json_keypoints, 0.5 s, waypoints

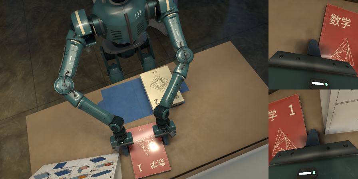R 635 -222 815, 51 -6 -86, -11 -99 0, 0. L 657 2 815, 51 -5 -86, -9 -100 0, 0. Base. Camera 840 -142 1878, -46 7 -89, 32 94 -9
{"right": {"points": [573.9, -214.9, 918.3, 636.5, -212.2, 815.4, 634.2, -232.1, 815.5]}, "left": {"points": [595.4, 7.7, 918.2, 656.1, -7.7, 815.4, 658.0, 12.2, 815.5]}, "base": [0.0, 0.0, 0.000]}

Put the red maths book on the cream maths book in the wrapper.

{"right": {"points": [576.7, -194.9, 919.8, 638.7, -192.0, 816.6, 636.5, -212.1, 816.7]}, "left": {"points": [594.0, -11.9, 920.1, 654.1, -27.5, 817.0, 656.0, -7.1, 817.0]}}
